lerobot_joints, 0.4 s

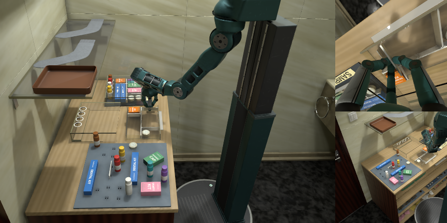R joints 45 25 71 -39 -110 -75, 324 -338 74, 0 -1 -100, 94 35 0, 1, tips 0 -7 151, 10 6 152, -6 3 151. Torso joints 752. Base. Camera 592 1033 1014, -22 -79 -57, -97 24 4
{"j1.pos": 45.0, "j2.pos": 25.1, "j3.pos": 70.9, "j4.pos": -38.9, "j5.pos": -110.0, "j6.pos": -74.5, "grip.pos": 0, "thumb_x.pos": 0.0, "thumb_y.pos": -7.1, "thumb_z.pos": 151.0, "index_x.pos": 10.2, "index_y.pos": 5.9, "index_z.pos": 151.9, "middle_x.pos": -6.0, "middle_y.pos": 3.5, "middle_z.pos": 151.3, "t1.pos": 751.7, "forward.pos": 0.0, "left.pos": 0.0, "turn_left.pos": 0.0}

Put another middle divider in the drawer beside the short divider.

{"j1.pos": 44.9, "j2.pos": 25.2, "j3.pos": 69.7, "j4.pos": -38.9, "j5.pos": -109.5, "j6.pos": -73.4, "grip.pos": 0, "thumb_x.pos": 0.0, "thumb_y.pos": 1.0, "thumb_z.pos": 146.9, "index_x.pos": -3.8, "index_y.pos": -2.1, "index_z.pos": 143.9, "middle_x.pos": 6.0, "middle_y.pos": -3.5, "middle_z.pos": 143.3, "t1.pos": 751.7, "forward.pos": 0.0, "left.pos": 0.0, "turn_left.pos": 0.0}
